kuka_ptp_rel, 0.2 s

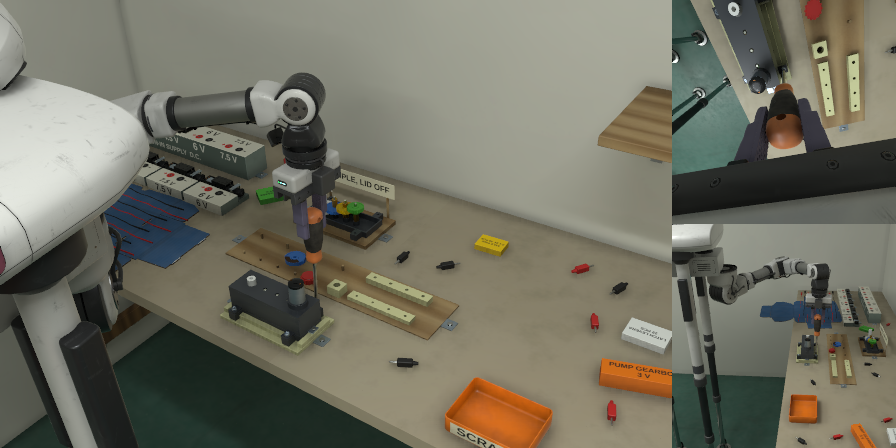R joints -46 96 78 117 78 98 29, 652 -93 204, -1 0 -100, 98 -19 -1, 31. Torso joints 645. Camera -229 -677 892, 72 44 -55, 49 -87 -6

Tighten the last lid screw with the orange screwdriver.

PTP_REL {A1 0.08, A2 -0.66, A3 -0.50, A4 0.19, A5 0.46, A6 1.05, A7 25.85}
GRIP(22.4)
